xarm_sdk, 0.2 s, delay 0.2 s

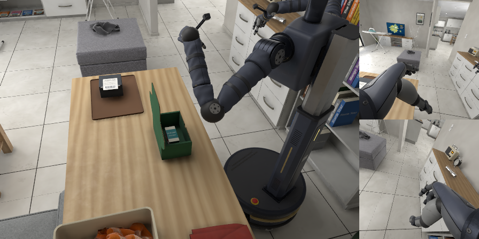R 568 -364 155, 18 17 -97, 71 -71 0, 42, tips 15 8 124, 15 86 125, 6 44 74, -10 40 66, -21 39 60. L 417 303 335, 13 -70 -70, -98 0 -18, 96, tips 15 12 123, 21 -106 124, 4 -106 125, -13 -107 122, -28 -104 102. Base. Camera -484 1146 927, 57 -48 -67, -63 -78 3
right.set_servo_cartesian([567.8, -364.4, 155.5, 179.8, -14.4, 44.9])
right.set_gripper_position(368)
right.move_thumb(14.6, 8.1, 123.9)
right.move_index(14.8, 85.7, 124.9)
right.move_middle(6.5, 43.6, 74.2)
right.move_ring(-9.8, 40.5, 65.8)
right.move_little(-20.9, 39.5, 59.7)
left.set_servo_cartesian([417.0, 302.7, 335.2, -165.5, -43.8, -100.2])
left.set_gripper_position(850)
left.move_thumb(15.1, 12.0, 123.1)
left.move_index(21.1, -105.7, 124.2)
left.move_middle(4.0, -106.2, 125.3)
left.move_ring(-12.5, -106.9, 121.5)
left.move_little(-28.1, -104.4, 102.2)
base.move(0.0, 0.0, 0.0)

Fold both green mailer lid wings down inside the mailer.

right.set_servo_cartesian([570.4, -364.2, 153.9, 180.0, -14.2, 44.9])
right.set_gripper_position(369)
right.move_thumb(14.0, 8.9, 124.0)
right.move_index(14.8, 85.8, 124.9)
right.move_middle(6.5, 43.7, 73.7)
right.move_ring(-9.5, 40.4, 64.9)
right.move_little(-20.7, 39.5, 59.8)
left.set_servo_cartesian([420.1, 302.9, 334.0, -165.8, -43.9, -100.1])
left.move_thumb(15.0, 11.9, 123.1)
left.move_index(21.1, -105.6, 124.2)
left.move_ring(-12.6, -106.9, 121.5)
base.move(-1.6, 0.0, 1.7)
